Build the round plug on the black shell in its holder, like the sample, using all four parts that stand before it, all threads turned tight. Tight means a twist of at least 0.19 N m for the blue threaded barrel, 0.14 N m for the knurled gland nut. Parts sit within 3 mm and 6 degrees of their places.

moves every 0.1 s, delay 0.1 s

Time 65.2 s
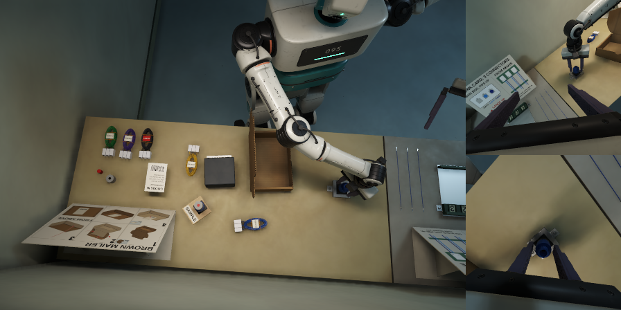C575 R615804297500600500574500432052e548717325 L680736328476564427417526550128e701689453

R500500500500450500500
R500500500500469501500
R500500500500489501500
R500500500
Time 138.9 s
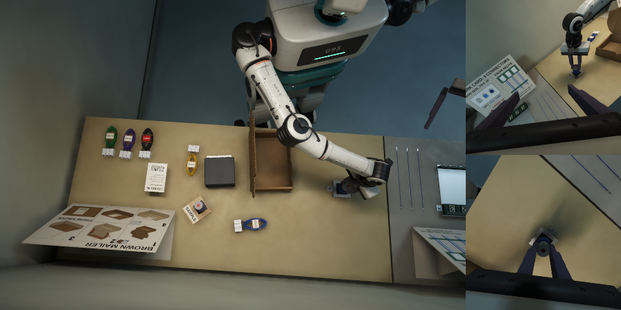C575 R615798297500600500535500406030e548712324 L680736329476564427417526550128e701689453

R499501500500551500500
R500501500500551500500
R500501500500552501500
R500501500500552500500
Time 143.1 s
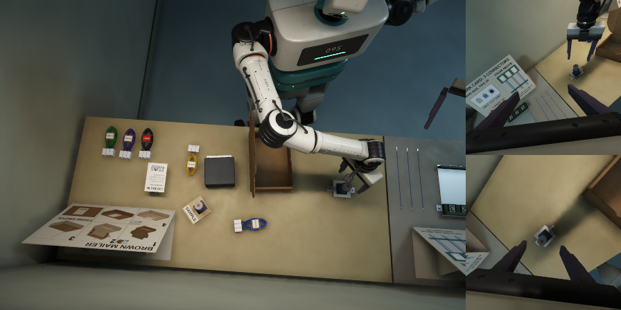C575 R612778300514598486442520579087e533693319 L680736328476564427417526550128e701688453

R489498511486470497500
R489499511485471497511
R489499511483472498500
R488499511482472500500
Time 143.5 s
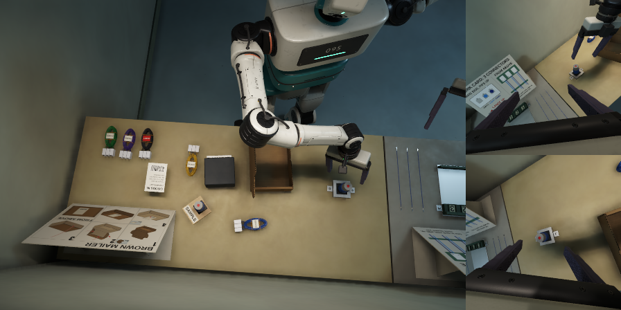C575 R607777305528592473415537538110e520687317 L680736328476564427417526550128e701688453

R489498511481473501500
R489498511480474502500e486493502
R488498511480475503500e490494503
R488498510479476503500e491498502
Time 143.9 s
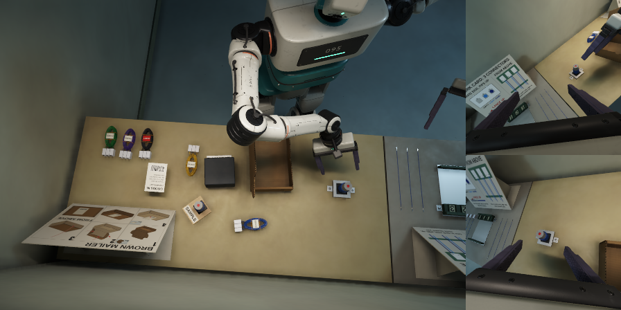C575 R602776310541582460409540488110e512684318 L680736328476564427417526550128e701689453

R489498510478477504500e492503500
R491498510480480504500e487514497
R493498507485486503500e490515498
R495499504490492502500e492512498
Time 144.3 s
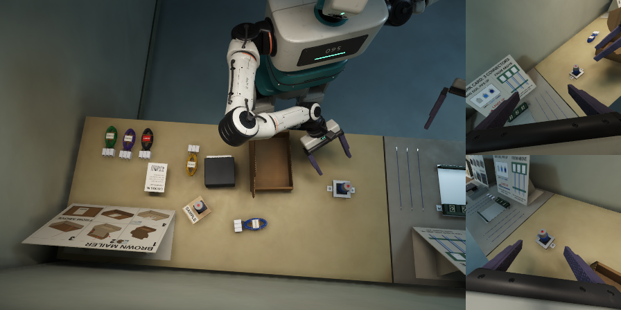C575 R597775314551571452418525449110e506686318 L680736328476564427417526550128e701689453

R498500502495496501500e496508499
hold
hold
hold
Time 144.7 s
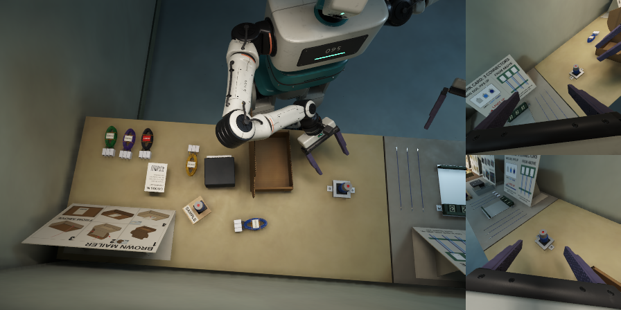C575 R596774315553568450420520443110e504690317 L680736328476564427417526550128e701689453

hold
hold
hold
hold
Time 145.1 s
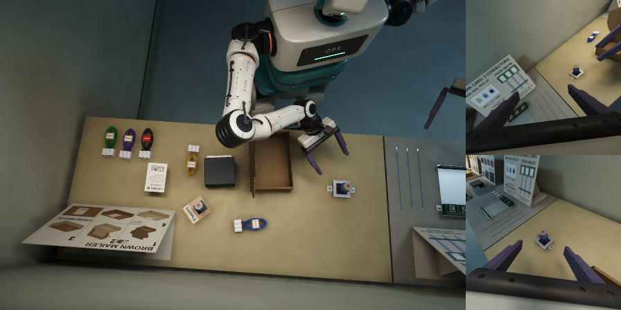C575 R596775315553568450420520443110e504690317 L680736329476564427417526550128e701689453

hold
hold
hold
hold
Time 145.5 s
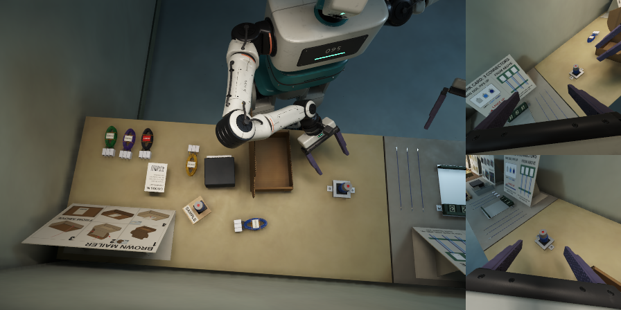C575 R596775315553568450420520443110e504690317 L680736329476564427417526550128e701689453

done
